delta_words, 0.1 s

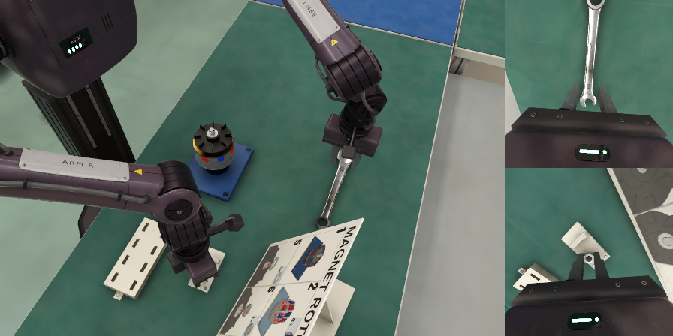R -118 793 297, 0 100 0, 49 0 -87, 18. L 201 759 542, 0 100 0, -92 0 40, 35. Base. Camera 812, -1 82 57, 100 1 0

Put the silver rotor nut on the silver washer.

R up 19 away 2 ccw 1 close 4 L right 0 B500500500
